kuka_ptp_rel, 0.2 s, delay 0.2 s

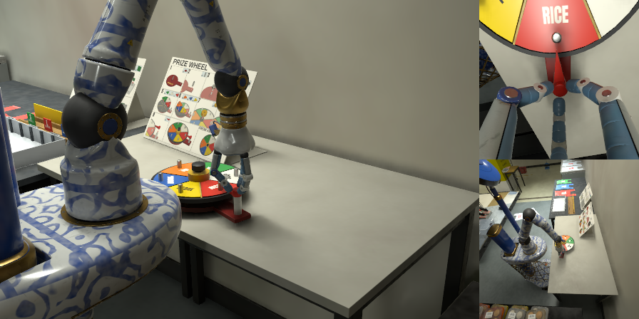R joints 4 22 0 133 0 23 40, 395 -22 87, 3 0 -100, 72 -69 2, 20, tips 0 -17 146, 18 9 147, -15 8 146. Torso joints 577. Base. Camera -428 -812 576, 68 64 -35, 68 -73 -2

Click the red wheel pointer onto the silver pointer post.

PTP_REL {A1 -3.61, A2 -9.20, A3 -4.04, A4 2.21, A5 0.68, A6 1.70, A7 16.92}
GRIP(54.2)
SET_thumb({thumb_x 0.0, thumb_y -10.8, thumb_z 0.5})
SET_index({index_x 8.3, index_y 4.9, index_z -0.6})
SET_middle({middle_x -9.3, middle_y 4.4, middle_z -0.2})
